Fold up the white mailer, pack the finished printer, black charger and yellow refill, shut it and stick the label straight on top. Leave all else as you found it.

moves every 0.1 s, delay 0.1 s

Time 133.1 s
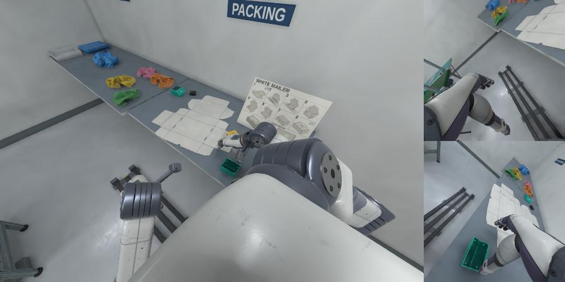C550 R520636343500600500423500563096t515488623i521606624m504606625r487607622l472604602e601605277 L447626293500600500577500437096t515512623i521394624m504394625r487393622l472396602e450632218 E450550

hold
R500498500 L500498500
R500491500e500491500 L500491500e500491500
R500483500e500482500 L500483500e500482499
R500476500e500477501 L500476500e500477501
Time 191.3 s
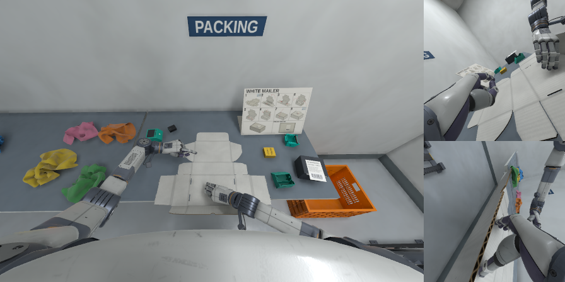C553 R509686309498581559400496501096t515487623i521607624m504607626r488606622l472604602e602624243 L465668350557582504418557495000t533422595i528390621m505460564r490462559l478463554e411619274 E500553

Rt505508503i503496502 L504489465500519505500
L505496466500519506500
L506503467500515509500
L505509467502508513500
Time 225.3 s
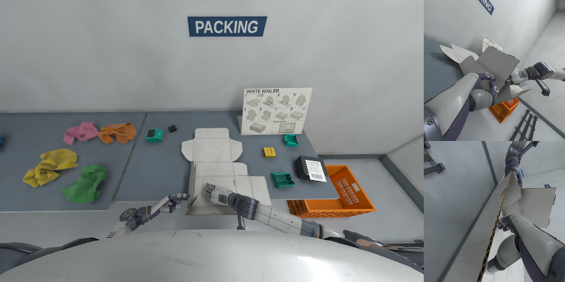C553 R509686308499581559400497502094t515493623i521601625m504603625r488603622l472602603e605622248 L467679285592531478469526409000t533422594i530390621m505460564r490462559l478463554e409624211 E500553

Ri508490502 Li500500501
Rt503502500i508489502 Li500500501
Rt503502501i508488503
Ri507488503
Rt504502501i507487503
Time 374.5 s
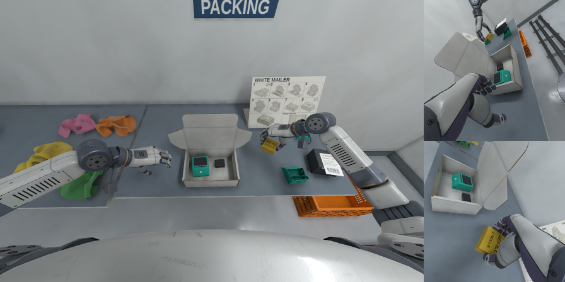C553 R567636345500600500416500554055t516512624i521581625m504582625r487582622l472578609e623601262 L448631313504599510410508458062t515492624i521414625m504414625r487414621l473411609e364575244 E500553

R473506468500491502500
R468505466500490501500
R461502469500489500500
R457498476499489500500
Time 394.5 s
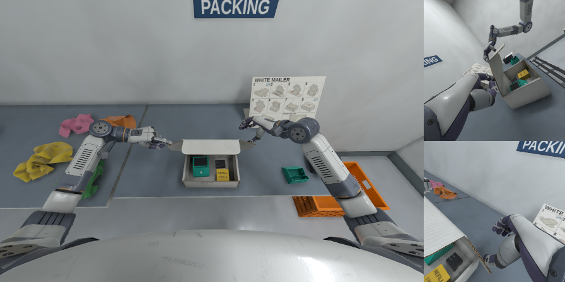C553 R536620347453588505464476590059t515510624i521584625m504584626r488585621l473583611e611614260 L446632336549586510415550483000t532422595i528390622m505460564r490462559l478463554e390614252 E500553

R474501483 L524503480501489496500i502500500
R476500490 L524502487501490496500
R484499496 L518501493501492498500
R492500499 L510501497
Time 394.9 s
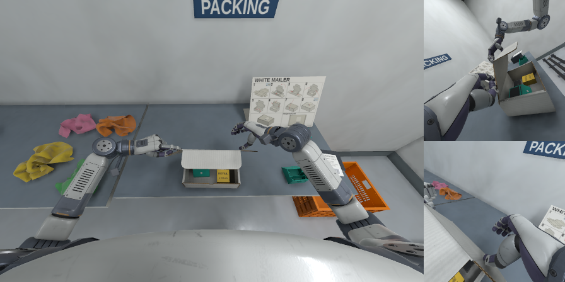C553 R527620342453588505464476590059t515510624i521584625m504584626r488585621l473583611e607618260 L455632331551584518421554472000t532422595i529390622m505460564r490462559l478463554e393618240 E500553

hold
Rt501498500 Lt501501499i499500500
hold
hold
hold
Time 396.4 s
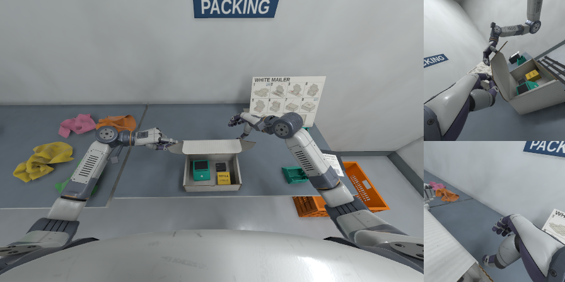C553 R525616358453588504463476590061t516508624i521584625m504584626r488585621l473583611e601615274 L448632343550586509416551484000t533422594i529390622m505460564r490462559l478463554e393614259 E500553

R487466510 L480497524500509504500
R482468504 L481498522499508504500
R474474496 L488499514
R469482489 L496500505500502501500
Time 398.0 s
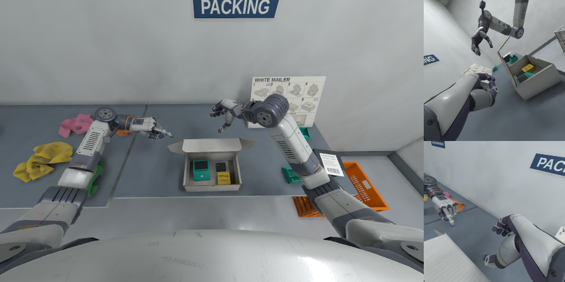C553 R505601347453588505464476590060t515509624i521584625m504584626r488585621l473583611e590616283 L441631352547588503412547494000t532422594i529390622m505460564r490462559l478463554e395609273 E500553

R498511490 L501501487500499500500
R498511496 L501502484
R499510500 L502502482
R500510503 L502501483500499499500
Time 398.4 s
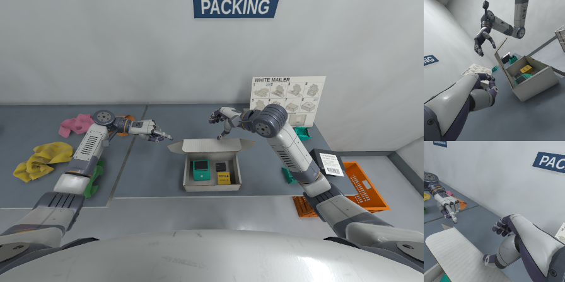C553 R504605343453588504463476590060t515509624i521584625m504584626r488585621l473583611e591618280 L442632347547588504412547493000t532422594i529390622m505460564r490462559l478463554e392611266 E500553

R500510503 L501501485
R500508503 L501502490
hold
hold
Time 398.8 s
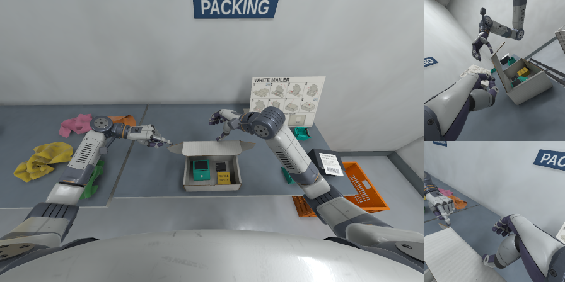C553 R504607344452588504463476590060t517509624i521584625m504584626r488585621l473583611e591618280 L442632342547588504412548492000t532422594i529390622m505460564r490462559l478463554e391612262 E500553

Rt496501500
hold
Rt495501500 L500500501
hold
Rt494501500 L500501502
L500501503
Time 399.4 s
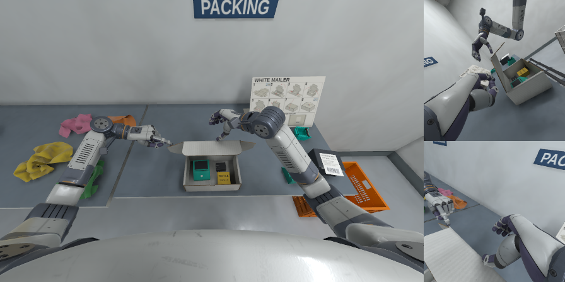C553 R504607344453588504463476590060t517509624i521584625m504584626r488585621l473583611e591618280 L442632342548588504412548493000t532422594i529390622m505460564r490462559l478463554e391612262 E500553

Rt494501500
Rt493501500
R500505501
hold
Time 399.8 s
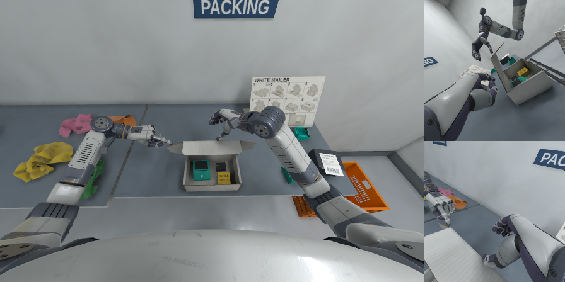C553 R504607344453588504463476590059t516510625i521584625m504584626r488585621l473583611e591618280 L442632342548588504412548493000t532422594i529390622m505460564r490462559l478463554e391612263 E500553

L501502494500498499500
Rt493500499l500499500 L502505482500495498500
Rl499503499 L504508472500493496500
L508510468501491495500
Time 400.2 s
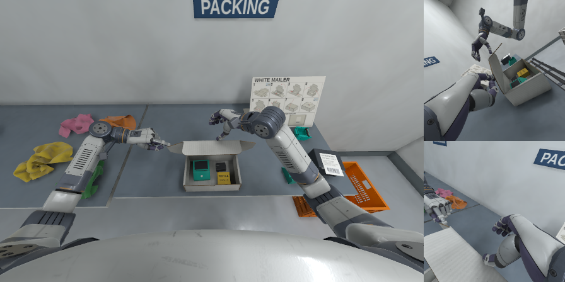C553 R504607344452588504463477590059t516510624i521584625m504584626r488585621l474581611e591618280 L443634336550586507415550487000t532422594i528390622m505460564r490462559l478463554e390614253 E500553

Rt492499500l499506498 L514510469501489494500i501500500e499508450
L521510472501489493500i503500500
Rt492502500 L526509477502489493500
L530508483502488494500i504499499
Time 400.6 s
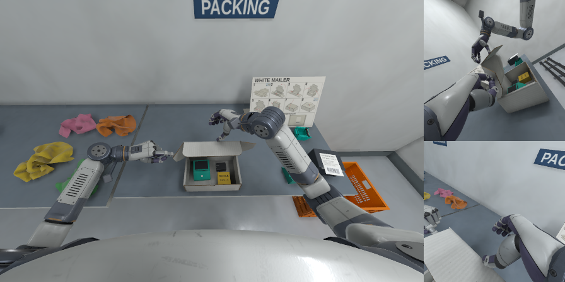C553 R504607344452588504464477590062t516508625i521584625m504584626r488585621l474583611e591618280 L451637325555581518423558475000t532422594i527391622m505460564r490462559l478463554e392618234 E500553

Rt492503499 L532506488502489494500i504499499
L530505494503490494500
Rt492502499 L527503499503490495500
L523501503502491496500
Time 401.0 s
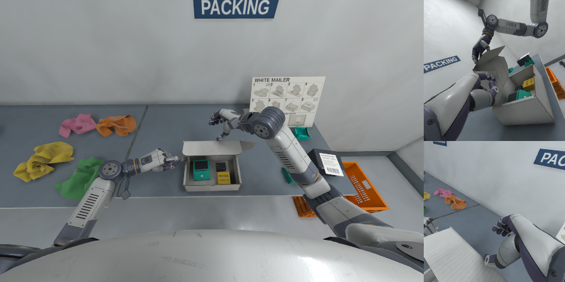C553 R504607344452588504464477590059t515511624i521584625m504584626r488585621l474583611e591618280 L463639322558576530433565466000t532422594i530391621m505460564r490462559l478463554e401623223 E500553

L517500505501494497500
Li501498499
Rt493498500 L503501502i500498499
hold
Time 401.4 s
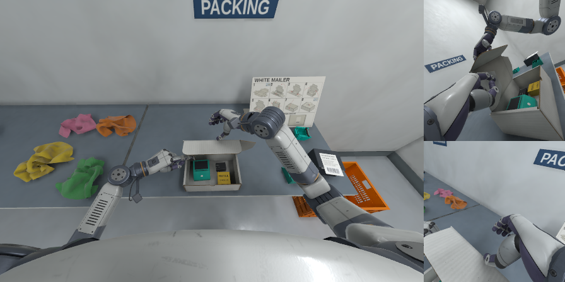C553 R504607344452588504464476590057t515512624i521584625m504584626r488585621l474583611e591618280 L467639323558574534436568463000t532422594i530391621m505460564r490462559l478463554e405625222 E500553

Rt493497500 L501501501500500500500
L498500501500501501500i500499500
Rt493496500 L485500500499506503500i499499500
L471499501497511506500i499498500
L461496508496515508500
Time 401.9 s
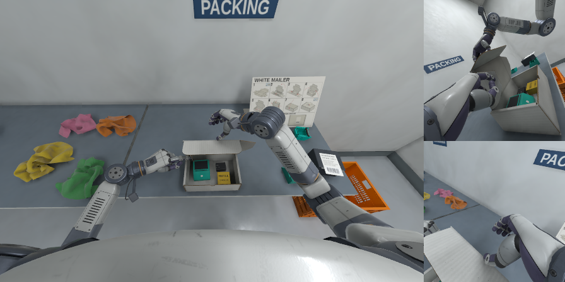C553 R504607344452588504464476590058t515511625i521584625m504584626r488585621l474583611e591618280 L461639322558577528431564467000t532422594i529391621m505460564r490462559l478463554e400622225 E500553

Rt492495499 L459492516496516509500i500497500
L461482524497514512500i500499500
R502504502 L468471528499510515500i500501500
R507497498501499500500 L483458525500505515500
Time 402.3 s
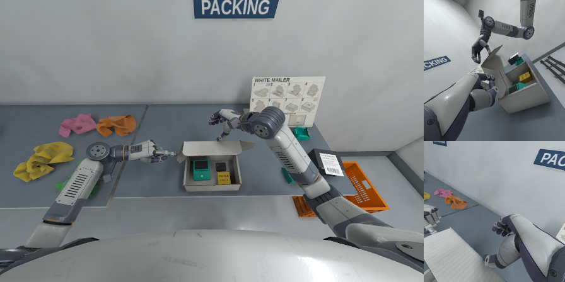C553 R504607344453588504464477590061t515509624i521584625m504584626r488585621l474584611e591618280 L445632330548586515416550480000t532422594i529389621m505460564r490462559l478463554e387613242 E500553

R514490496 L499451519500501514500i500501500
R523491506499498500500t496498500e513492501 L516450511501499513500
R530496519498497499500t502500500 L527455505502498513500
R534502527497496499500t506502501 L538470498502498512500
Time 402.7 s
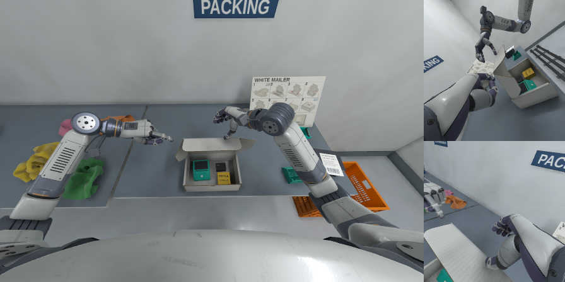C553 R512604347453588501461478589063t508506624i521584625m504584626r488585621l474584611e596615280 L449612335530594515408533480000t532422594i529390621m505460564r490462559l478463554e382604257 E500553

R535505528497496498500t507503500 L545484493502499510500
R536509524496495498500 L549492489501499507500
R536514518495495498500 L549495489501499505500
R534522513494495497500t501500500 L542500494501500503500
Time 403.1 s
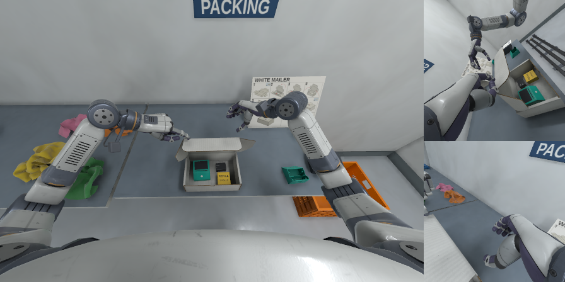C553 R529609357456590492454486587060t515509624i521584625m504584626r488585621l473584611e603609281 L470607331518597518405521479000t532422594i529390621m505460564r490462559l478463554e387604268 E500553

R530528509495496497500 L531505499
R521530504496497498500 L519510502500500500500
R512527498498498498500 L508513503
R505521491 L502513503
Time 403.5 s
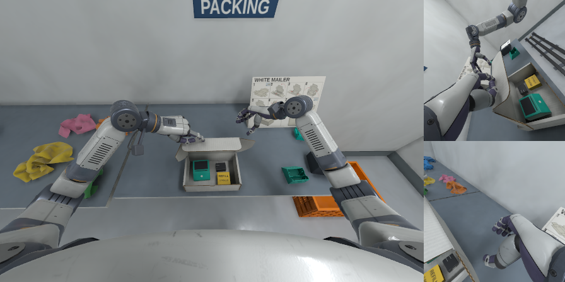C553 R537620358460590485449491586060t515509624i521584625m504584626r488585621l473584611e606609278 L477611332517597518404521479000t532422594i529389621m505460564r490462559l478463554e392607272 E500553

R502516487 L500511502
R501509491 L500508502
hold
R500501501 Li499502501
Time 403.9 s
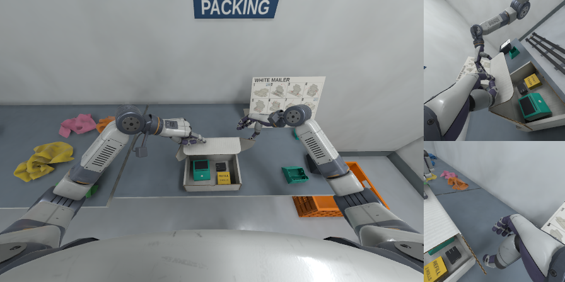C553 R538624355460591486449491586060t515509624i521584625m504584626r488585621l473584611e608610274 L477613333518597518405522479000t532422594i529389621m505460564r490462559l478463554e393608272 E500553

hold
Li499502501
hold
R501500498500501501500 Li499503501
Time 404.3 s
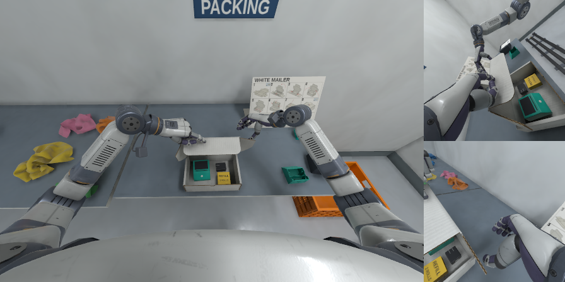C553 R537624355460590486449491586060t515509624i521584625m504584626r488585621l473584611e608610274 L477613333518597518405522479000t532422594i529389621m505460564r490462559l478463554e393608271 E500553

R503501489502503502500
R505502479505505503500
R501502472507507503500
R495501470508507504500 Li499503501
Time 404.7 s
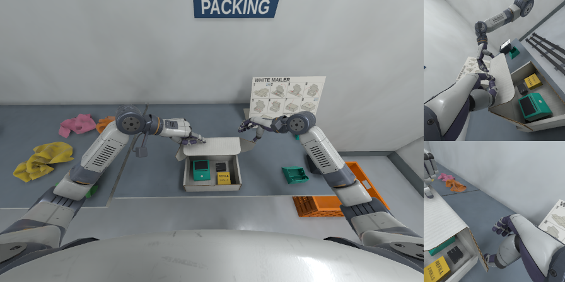C553 R538624348456590494456484588057t514513624i521584625m504584626r488585621l473584611e611612264 L477613333518597518405522480000t532422594i530390621m505460564r490462559l478463554e393608271 E500553

R487501472505505507500t501496500e500512464
R481501477501501510500e494512474
R477502485497496512500t503495501e491511488 Li498502501
R475503491495493514500t504495501
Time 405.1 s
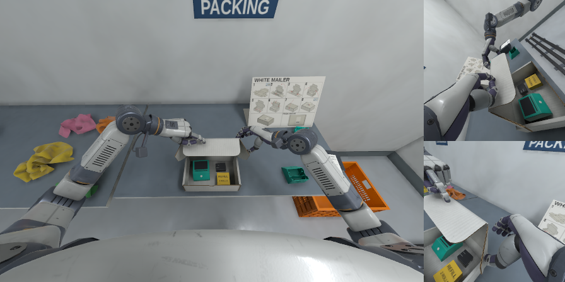C553 R531624338445583498460476588059t512510624i521584625m504584626r488585621l473584611e610617253 L477613333518597518405522480000t532422594i530391621m505460564r490462559l478463554e393608271 E500553

R476503497494492514500
R477502501494492513500t505498500l499503499 Li498502501
R479501505494493513500 L499503501
R481501508494494511500t505501500
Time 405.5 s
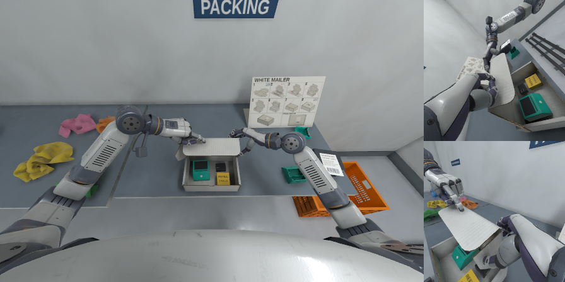C553 R522624337431571484455475586064t514506624i521584625m504584626r488585621l473584611e605620256 L477613333518597518405522480000t532422594i528390621m505460564r490462559l478463554e393608271 E500553

R488500506496496507500t504502500
R496500502499499502500t503504500
R507500497502503496500
R514500494504505492500t502505500
